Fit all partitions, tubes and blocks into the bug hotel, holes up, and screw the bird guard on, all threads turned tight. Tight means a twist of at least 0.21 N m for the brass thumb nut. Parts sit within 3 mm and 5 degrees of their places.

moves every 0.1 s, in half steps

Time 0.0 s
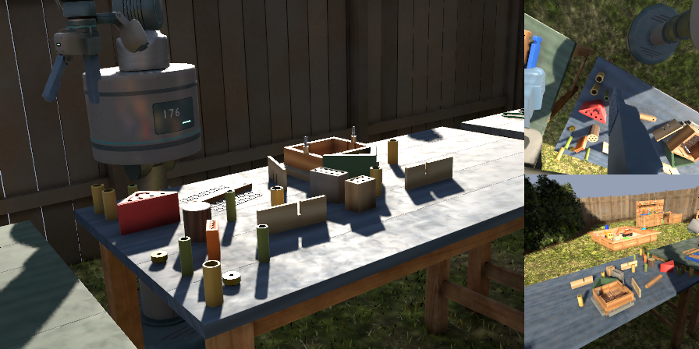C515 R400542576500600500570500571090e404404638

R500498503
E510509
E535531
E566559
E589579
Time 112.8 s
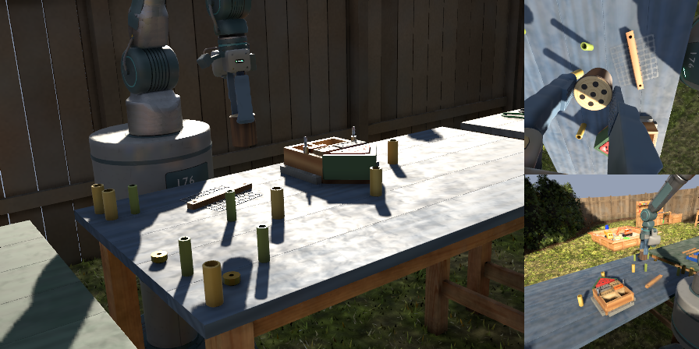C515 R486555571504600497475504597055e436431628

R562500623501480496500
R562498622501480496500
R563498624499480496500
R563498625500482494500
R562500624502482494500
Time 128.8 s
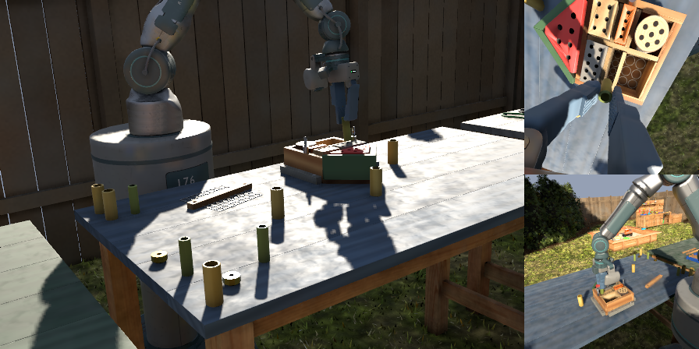C515 R551573639507599489445513583020e476444647

hold
hold
R497498501
R496500502498500499500
R496502502
R496502502
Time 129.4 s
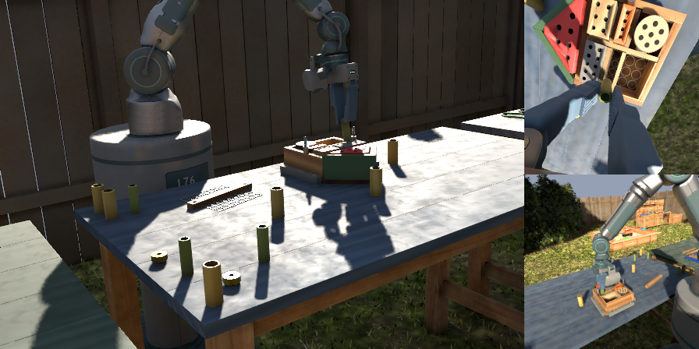C515 R551574639507599488446514583020e476444647

R497504501
R498504499
R497504501
R496502502
R495502504
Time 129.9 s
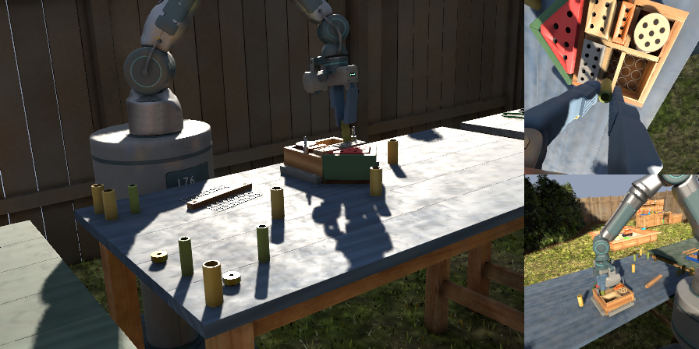C515 R551575639507599488446514583020e477445647

hold
R497500498504500501500
R499502494511500505500
R501502496512500508500
R501500498508500506500
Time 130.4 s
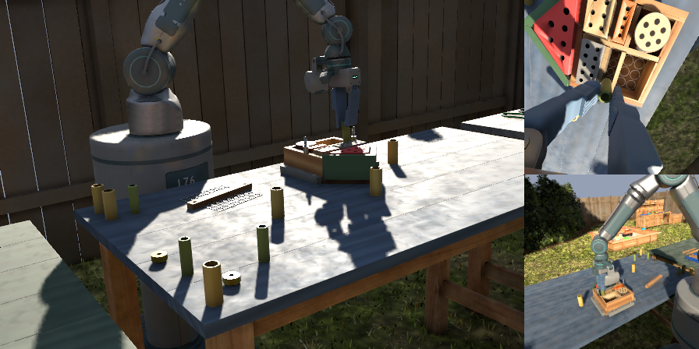C515 R551576638504600494445507583020e478446646

R500496500505500503500
R499498497508500503500
R501500498508500506500
R502502497510500507500
R501502498507500504500
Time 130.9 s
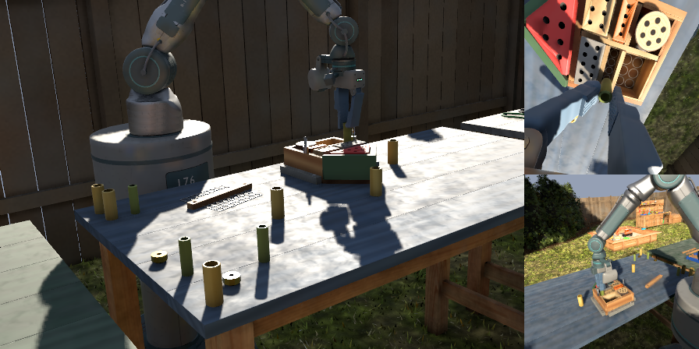C515 R552577638499600501445499583020e481448643

R501504498
R499504502
R499506502
R500506500
R500506500
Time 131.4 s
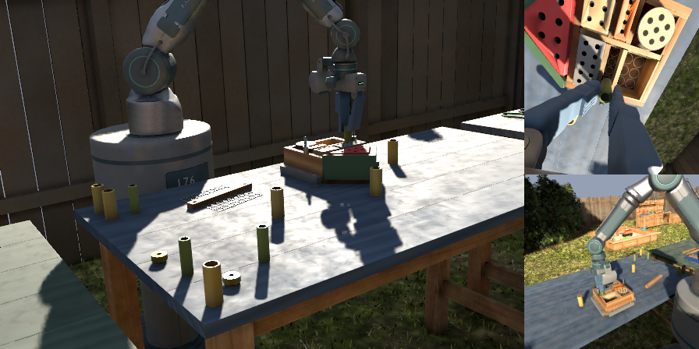C515 R553579638499600501445498583020e482449643

R502504501
R499506502
R497506501
R497508501
R497508501
